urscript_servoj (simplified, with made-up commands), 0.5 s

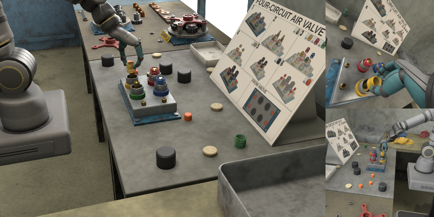R joints 8 -18 26 132 -32 47 77, 387 34 118, 0 0 -100, 76 -65 0, 22, tips 13 20 105, 20 55 105, 5 54 106. Torso joints 509. Base. Camera 201 -1030 562, 22 84 -49, 96 -27 -2
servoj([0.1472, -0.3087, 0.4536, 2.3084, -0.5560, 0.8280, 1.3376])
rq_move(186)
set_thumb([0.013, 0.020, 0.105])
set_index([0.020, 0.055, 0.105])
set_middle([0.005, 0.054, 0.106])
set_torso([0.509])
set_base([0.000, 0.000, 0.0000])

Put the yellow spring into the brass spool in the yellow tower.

servoj([0.1882, -0.2395, 0.5335, 2.2935, -0.6197, 0.8927, 1.5483])
rq_move(234)
set_thumb([0.015, 0.033, 0.102])
set_index([0.019, 0.049, 0.104])
set_middle([0.005, 0.048, 0.104])
